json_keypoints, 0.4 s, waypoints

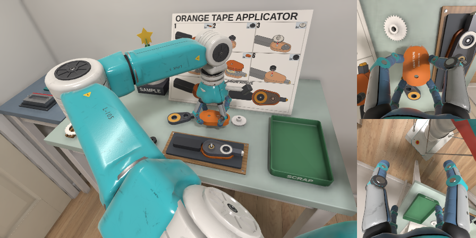R 287 43 152, 0 0 -100, 0 100 0, 126, tips 0 -73 123, 72 0 123, 0 72 123, -72 0 123. L 408 461 52, 0 0 -100, -47 -88 0, 64, tips 0 38 123, 39 0 123, 0 -39 123, -39 0 123. Camera 17 249 465, 55 49 -68, 57 -81 -12
{"right": {"points": [286.8, 43.1, 271.6, 286.6, -29.9, 151.6, 286.5, 116.2, 151.7], "thumb": [0.0, -72.5, 123.2], "index": [72.4, 0.0, 123.3], "middle": [0.0, 72.4, 123.3], "ring": [-72.4, 0.0, 123.3]}, "left": {"points": [407.5, 460.5, 171.9, 387.7, 424.0, 51.7, 427.4, 497.9, 52.0], "thumb": [0.0, 38.3, 122.9], "index": [39.0, 0.0, 123.1], "middle": [0.0, -39.0, 123.0], "ring": [-38.8, 0.0, 122.9]}}

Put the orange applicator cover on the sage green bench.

{"right": {"points": [286.6, 43.1, 271.7, 286.5, -29.9, 151.7, 286.3, 116.2, 151.7]}, "left": {"points": [408.6, 460.6, 168.9, 392.5, 430.7, 48.6, 425.4, 491.9, 49.1], "thumb": [0.0, 26.7, 120.1], "index": [22.1, 0.0, 119.2], "middle": [0.0, -22.2, 119.1], "ring": [-22.1, 0.0, 119.2]}}
